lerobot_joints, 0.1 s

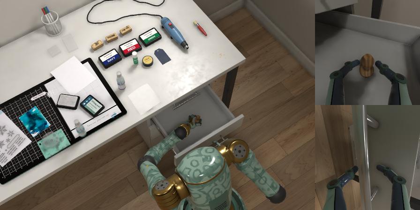R joints -38 16 11 134 38 -19 -18, 278 -217 425, 82 15 -56, 56 0 83, 30, tips 0 -21 96, 0 20 97. L joints 72 1 -91 75 -151 18 -66, 447 -228 443, 30 -83 -47, -94 -34 0, 25, tips 0 18 96, 0 -18 97. Torso joints 6. Camera -267 364 2324, 42 -22 -88, -53 -84 -5
{"right_j1.pos": -38.1, "right_j2.pos": 15.5, "right_j3.pos": 11.4, "right_j4.pos": 133.6, "right_j5.pos": 38.1, "right_j6.pos": -19.1, "right_j7.pos": -17.6, "right_grip.pos": 36, "right_thumb_x.pos": 0.0, "right_thumb_y.pos": -20.8, "right_thumb_z.pos": 96.4, "right_index_x.pos": 0.0, "right_index_y.pos": 19.7, "right_index_z.pos": 96.8, "left_j1.pos": 72.3, "left_j2.pos": 1.5, "left_j3.pos": -90.7, "left_j4.pos": 75.1, "left_j5.pos": -150.9, "left_j6.pos": 18.3, "left_j7.pos": -65.9, "left_grip.pos": 31, "left_thumb_x.pos": 0.0, "left_thumb_y.pos": 18.3, "left_thumb_z.pos": 96.4, "left_index_x.pos": 0.0, "left_index_y.pos": -18.0, "left_index_z.pos": 96.6, "t1.pos": 6.3}

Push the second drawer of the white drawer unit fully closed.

{"right_j1.pos": -38.1, "right_j2.pos": 15.5, "right_j3.pos": 11.4, "right_j4.pos": 133.7, "right_j5.pos": 38.1, "right_j6.pos": -19.1, "right_j7.pos": -17.6, "right_grip.pos": 36, "right_thumb_x.pos": 0.0, "right_thumb_y.pos": -20.9, "right_thumb_z.pos": 96.4, "right_index_x.pos": 0.0, "right_index_y.pos": 20.7, "right_index_z.pos": 96.7, "left_j1.pos": 72.3, "left_j2.pos": 1.4, "left_j3.pos": -90.7, "left_j4.pos": 75.1, "left_j5.pos": -150.9, "left_j6.pos": 18.3, "left_j7.pos": -65.9, "left_grip.pos": 37, "left_thumb_x.pos": 0.0, "left_thumb_y.pos": 21.5, "left_thumb_z.pos": 96.3, "left_index_x.pos": 0.0, "left_index_y.pos": -20.9, "left_index_z.pos": 96.6, "t1.pos": 6.3}
